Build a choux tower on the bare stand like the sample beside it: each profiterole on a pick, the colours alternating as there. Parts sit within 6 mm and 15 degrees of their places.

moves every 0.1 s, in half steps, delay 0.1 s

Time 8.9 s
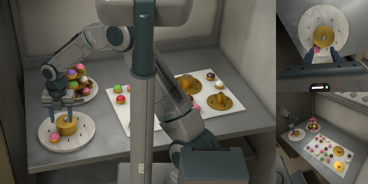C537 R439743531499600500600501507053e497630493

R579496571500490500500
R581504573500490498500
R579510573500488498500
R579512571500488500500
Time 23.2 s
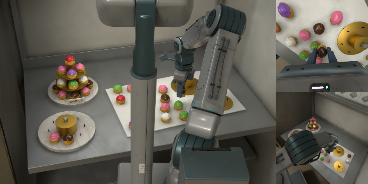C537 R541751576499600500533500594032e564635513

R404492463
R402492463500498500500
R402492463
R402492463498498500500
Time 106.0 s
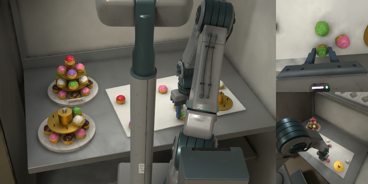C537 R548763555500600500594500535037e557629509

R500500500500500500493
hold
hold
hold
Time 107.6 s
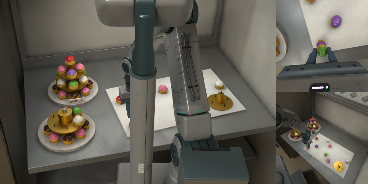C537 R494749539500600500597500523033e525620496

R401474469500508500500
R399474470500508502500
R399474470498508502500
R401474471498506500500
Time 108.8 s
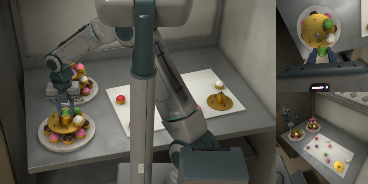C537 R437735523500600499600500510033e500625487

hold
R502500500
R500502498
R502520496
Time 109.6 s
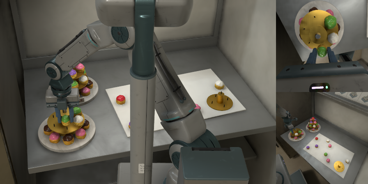C537 R437745521500600499600500510033e496628489

R502526500
R502520500
R500516500
R500510500
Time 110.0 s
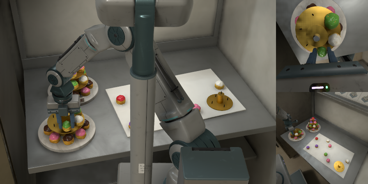C537 R438749521500600499600500510033e495630491

R500506500
hold
hold
R500500500
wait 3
R500500500500500500514
hold
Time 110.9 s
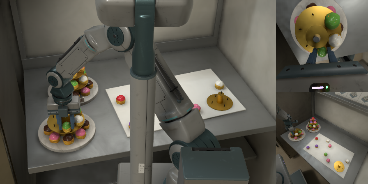C537 R437749521500600499600500510040e494630491

hold
hold
R502490500500500500505
R502468500
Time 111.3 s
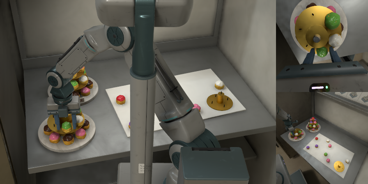C537 R437749521500600499600500510052e495630490

R509450505
R525448514
R547458526500498500500
R570476541500496500500
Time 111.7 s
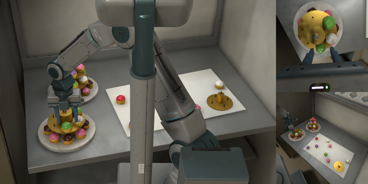C537 R441740523500600500599500510052e502624488

R587494550500496500500
R594504555500496500500
R594508555500496500500
R594510555500496498500
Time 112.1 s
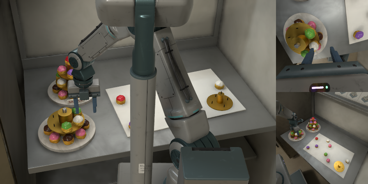C537 R460738534499600500599501513052e512621491

R596510553500496498500
R596510553500496500500
R596510553500496500500
R594510555500494500500
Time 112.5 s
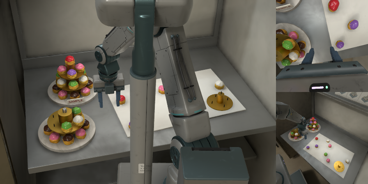C537 R481741545500600500599500516052e522621496

R594510555
R594510555500496500500
R594510553500494500500
R594510553500494498500
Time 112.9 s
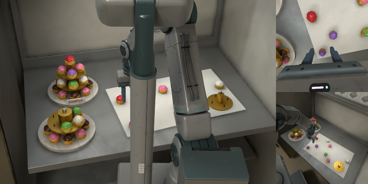C537 R502743557499600499598501520052e532623502

R594510553502496498500
R594510553502496500500
R594510555500496500500
R596510555500494500500
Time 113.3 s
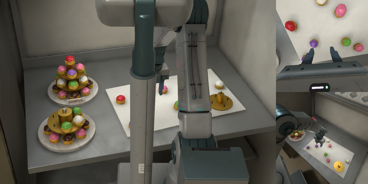C537 R522745569500600500597500524052e541627508

R594510555500494500500
R594510553500496500500
R594510553500496500500
R594510553502496500500
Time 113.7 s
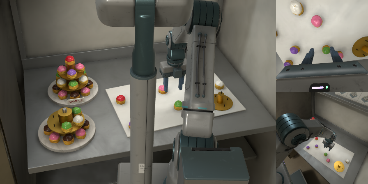C537 R543747581499600499596501527052e552633514

R594510555502496500500
R594510555500494498500
R594510555e553550527
R594510553502496500500e553554527
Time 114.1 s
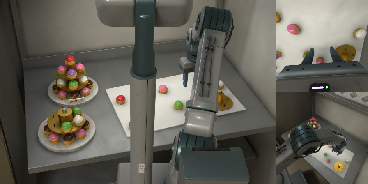C537 R564750593500600499595500531052e563643520

R596510553502496500500
R592510553500496500500
R583510548
R566508536502498500500
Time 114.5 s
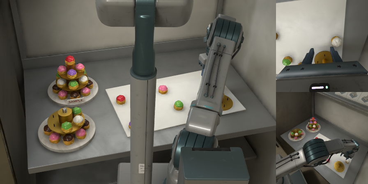C537 R584752604499600499594501534052e572658526

R542504524
hold
R504500504
hold
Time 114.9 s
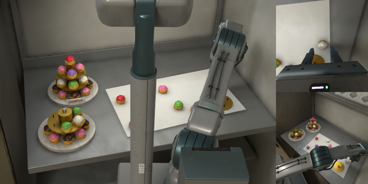C537 R592753608499600500594501534052e575663528

hold
R500520500
R500538502
R500544502
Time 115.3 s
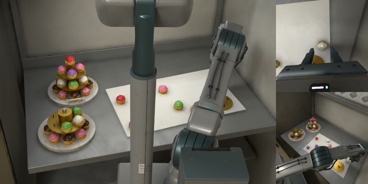C537 R592758609499600500594501534052e575665529

R502534500
R500524498
R500516500
R500508500
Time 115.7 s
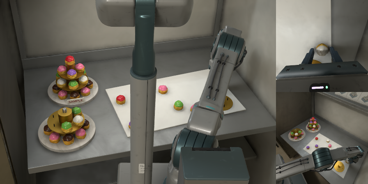C537 R592763609499600500594500534052e575668530

R500504500
hold
R500500500500500500493
hold
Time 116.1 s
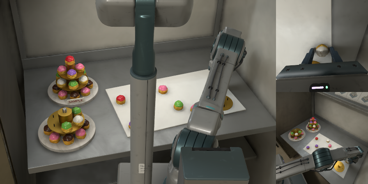C537 R592763609499600500594500534048e575668530

R500500500500500500493
R500500500500500500493
R500500500500500500493
hold
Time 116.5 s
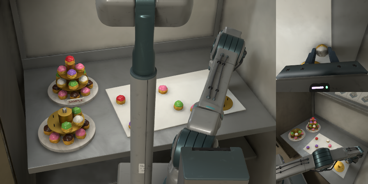C537 R592763609499600500594500534037e575668530

R500500500500500500493
hold
hold
hold
R500500500500500500495
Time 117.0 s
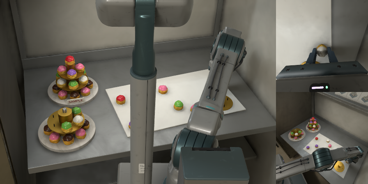C537 R592763609499600500594500534033e575668530

hold
hold
R475494490500498500500
R446490479500496500500
R421484469500494500500
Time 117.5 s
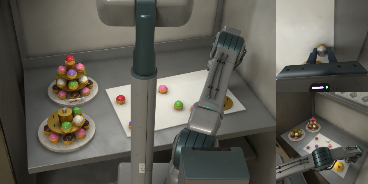C537 R587762607499600500593500536031e573664529

R408484465498494500500
R404482461498494500500
R402482461500492500500
R402482461500492500500
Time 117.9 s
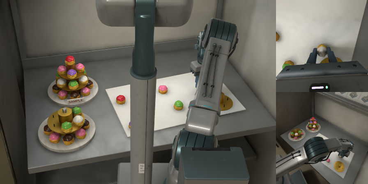C537 R566759599500600500591500541031e563651525

R402482461500492500500
R402482463500492500500
R402482461498492500500
R402482461498492500500
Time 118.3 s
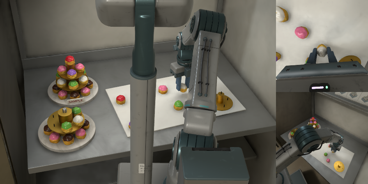C537 R544755590500600500589500546031e553642521

R404482461500492500500
R404482463500492500500
R402482463500492502500
R402484461498492502500
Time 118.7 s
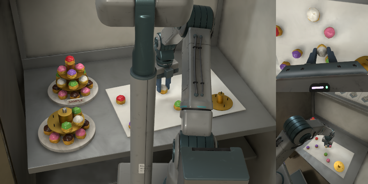C537 R523751582500600500586500551031e542636517

R402482461498492500500
R402482461500492500500
R402482463500490500500
R404484463500490500500e462492486
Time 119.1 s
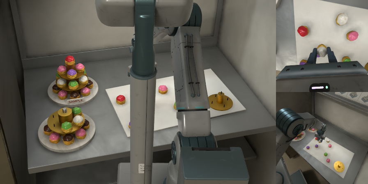C537 R498747573500600500582500558031e532633513

R404484463500492500500
R404482461500492500500
R402480461500492500500
R402482463500492500500
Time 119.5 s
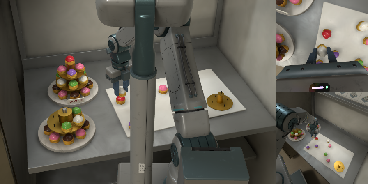C537 R480743566500600500578500562031e522632510

R402484463498492502500
R402484461498492502500
R402482461500492500500
R402482461500492500500
